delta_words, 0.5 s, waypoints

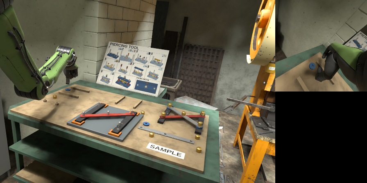R -338 362 1069, 0 99 15, -6 -15 99, 23, tips 17 21 107, 17 73 108, 6 44 74, -10 40 66. Base. Camera 427, 3 34 94, 99 -10 0

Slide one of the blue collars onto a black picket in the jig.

R left 13 down 48 away 6 tipnear 8 ccw 2 close 1t500500500m500500500r500500501 B500500500
